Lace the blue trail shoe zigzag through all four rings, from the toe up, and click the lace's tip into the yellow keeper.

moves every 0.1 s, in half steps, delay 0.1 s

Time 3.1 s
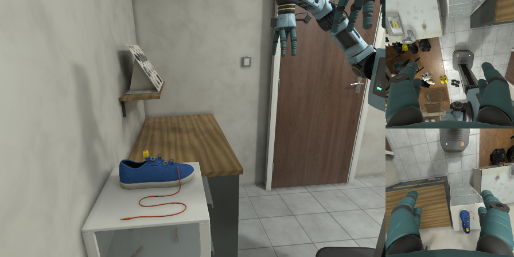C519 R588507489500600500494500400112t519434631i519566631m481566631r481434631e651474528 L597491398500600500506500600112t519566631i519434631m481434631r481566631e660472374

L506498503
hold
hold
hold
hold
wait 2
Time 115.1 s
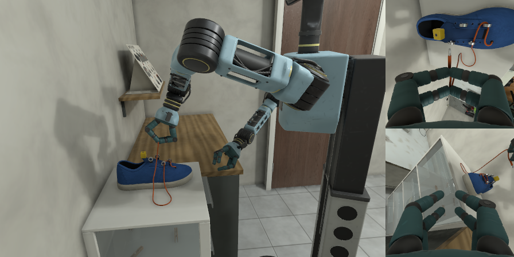C519 R525621481435531431441422520019t519482631i519518631m481518631r481482631e611566563 L466579441460588474589544510000t519506609i519494609m481494609r481506609e506500388

L504560510
L504544507
L504528504
L503514503
hold
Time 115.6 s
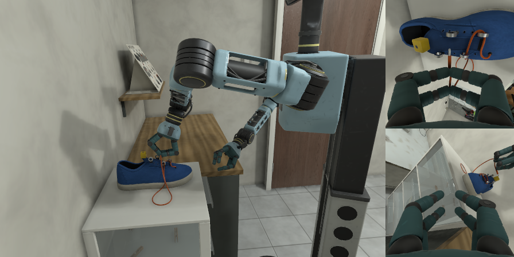C519 R525622481435531431441422520019t519482631i519518631m481518631r481482631e611566563 L466592443460588474589544510000t519506609i519494609m481494609r481506609e503508391

hold
hold
hold
hold
hold
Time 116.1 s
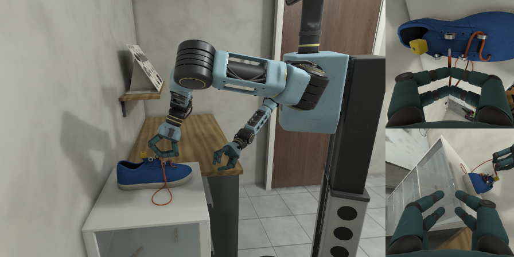C519 R525622481435531431441422520019t519482631i519518631m481518631r481482631e611566563 L466592443459588475589544510000t519506609i519494609m481494609r481506609e503509391

hold
hold
hold
L502498496
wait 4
L499508501506502500500
L493518504511504500500
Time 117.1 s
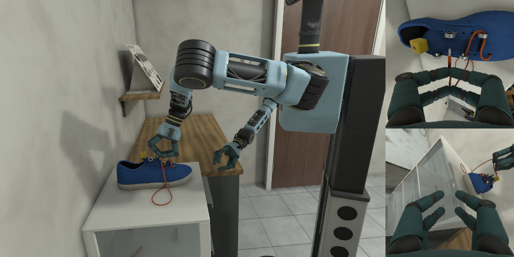C519 R525622481435531431441422520019t519482631i519518631m481518631r481482631e611566563 L466592443459588475589544510000t519506609i519494609m481494609r481506609e503508391

L489528503514506500500
L487530504514506500500
L487526507510506502500
L490518513
L494510517
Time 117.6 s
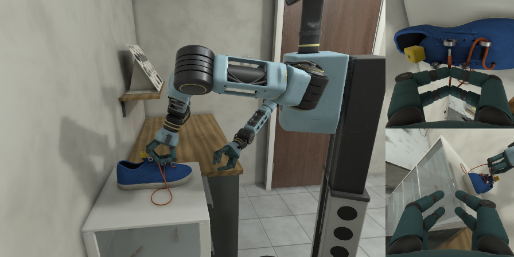C519 R525621481435531431441422520019t519482631i519518631m481518631r481482631e611566563 L463598445458589484589544511000t519506609i519494609m481494609r481506609e503511388

L498506521
L498502524
L499500525
L500500523
L498500518
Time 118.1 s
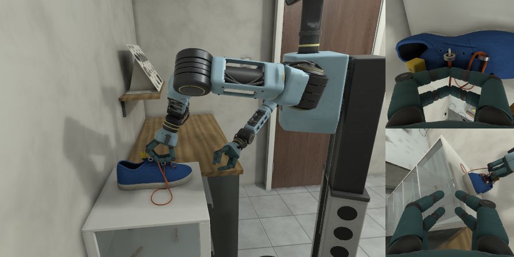C519 R525622481435531431441422520019t519482631i519518631m481518631r481482631e611566563 L462599449458589484589544510000t519506609i519494609m481494609r481506609e502513392

L500500511
hold
hold
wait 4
Lt500494495i500509492m500509492r500491492
L501498499t500500498i500503496m500503496r500497496
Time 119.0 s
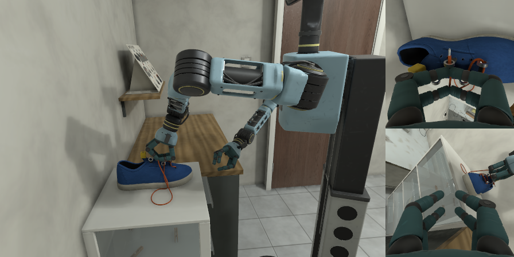C519 R525622481435531431441422520019t519482631i519518631m481518631r481482631e611566563 L462599452458589484589544510000t519506609i519494609m481494609r481506609e502514395

Lt500506500i500495499m500495499r500505499
Lt500508501i500492501m500492501r500507500
Li500493501m500492501r500508501
Lt500503500m500495501r500505501
Lm500498500r500502500
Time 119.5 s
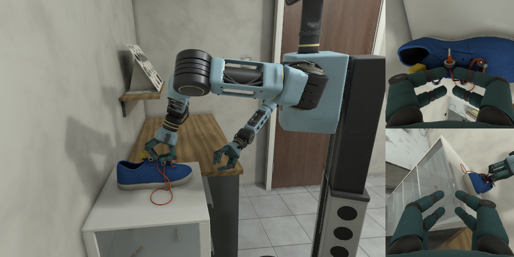C519 R525622481435531431441422520019t519482631i519518631m481518631r481482631e611566563 L462599452458589484589544510010t519513610i519487609m481487609r481513609e502514395

hold
L503496500499498499500
L506490503494496497500
L505488511487490495500
L504490521479484492500
L502496528473482490500
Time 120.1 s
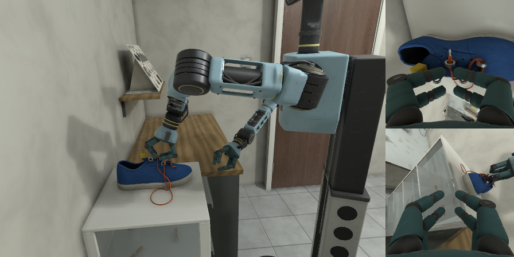C519 R525621481435531431441422520019t519482631i519518631m481518631r481482631e611566563 L463598452460589479590543512011t519513609i519486609m481486609r481514609e502513397

L501500530472482491500
L501504524476484492500
L501506513483488494500
L500506503
L500504497496498498500
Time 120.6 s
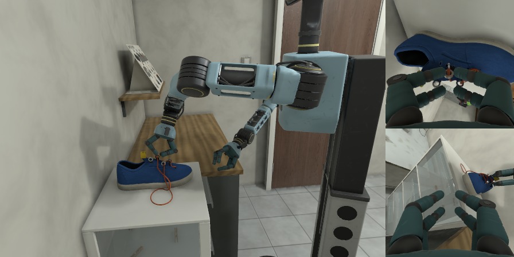C519 R525622481435531431441422521019t519482631i519518631m481518631r481482631e611566563 L462599457470586460591539515011t519513609i519486609m481486609r481514609e503518413

hold
hold
L501500499
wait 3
L500498497504504502500t500495500i500505500m500505500r500495500
L499498496507508502500
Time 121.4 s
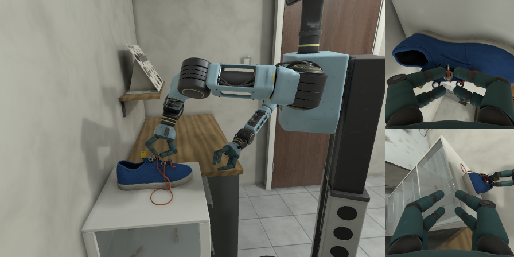C519 R525622481435531431441422520019t519482631i519518631m481518631r481482631e611566563 L462599457470586459591539515011t519513609i519486609m481486609r481514609e503519415

L499496496507508502500t500495500i500505500m500505500r500495500
Lt500495500i500505500m500505500r500495500
Lt500495500i500505500m500505500r500495500
Lt500499500i500501500m500501500r500499500
Lt500498498i500503498m500503498r500497498
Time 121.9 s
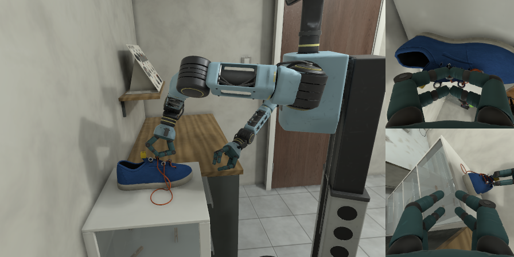C519 R525621481435531431441422520019t519482631i519518631m481518631r481482631e611566563 L462599457468587463591539513000t519506609i519493609m481493609r481507609e503518412

Lt500496496i500507495m500507495r500493495
Lt500493495i500511492m500510492r500490492
Lt500493495i500511491m500510492r500490492
hold
hold
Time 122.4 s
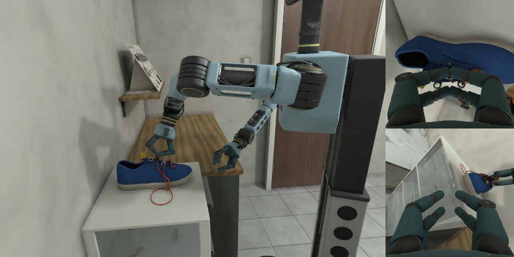C519 R525621481435531431441422520019t519482631i519518631m481518631r481482631e611566563 L462599457468587463591539513000t519505609i519493609m481495608r481505608e503518412

L501498504497500500500
L503496511493498498500
L501496516487496498500
L500496517482494498500
L498496516480494500500
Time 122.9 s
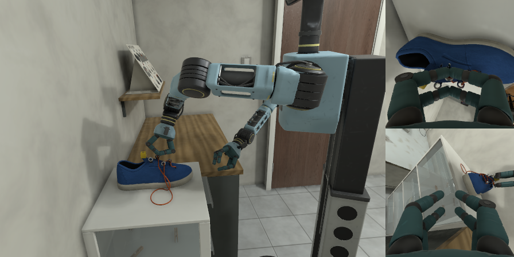C519 R525621481435531431441422520019t519482631i519518631m481518631r481482631e611566563 L462598459469586458591539512000t519505609i519493609m481495608r481505608e503519415

L500494514480494500500
L500496511484496498500
L498498510489496500500
hold
L499500501497500500500
